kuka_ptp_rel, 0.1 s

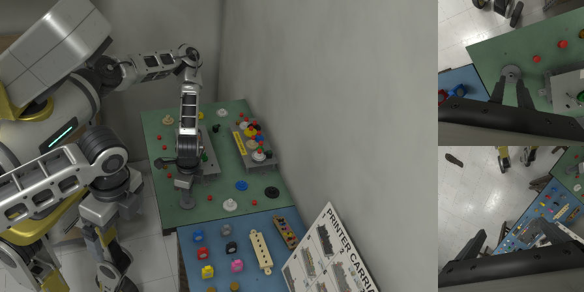R joints 133 37 -102 102 -54 97 -117, 379 -140 436, 0 0 -100, 0 100 0, 110. L joints 50 70 -87 127 58 -72 74, 284 267 49, 0 0 -100, -21 98 0, 24. Torso joints 479. Base. Camera 733 -484 1129, -30 64 -70, 88 47 5

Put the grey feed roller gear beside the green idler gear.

L: PTP_REL {A1 -1.05, A2 -0.80, A3 -0.49, A4 -1.55, A5 -1.15, A6 1.22, A7 -0.14}
